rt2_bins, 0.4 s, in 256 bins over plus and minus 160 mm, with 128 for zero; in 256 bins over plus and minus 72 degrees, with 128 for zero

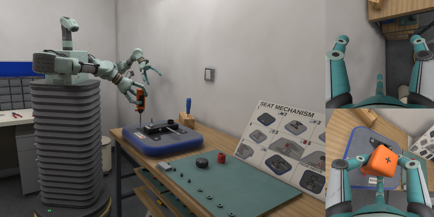R 564 -293 232, 73 27 -63, 40 -91 8, 45, tips 0 -36 145, 25 15 146, -21 14 146. L 536 305 266, 50 -31 -81, -50 -86 1, 142, tips 0 82 147, 71 -41 147, -71 -41 147. Base. Camera 768 -1506 479, -7 97 -24, 100 8 3

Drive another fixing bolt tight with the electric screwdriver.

0 129 128 130 128 128 139 202 128 128 128 128 128 128 127 128 128 128 128 128 128 128 128 0 128 128 128 128 128 128 128 128 128 128 128 128
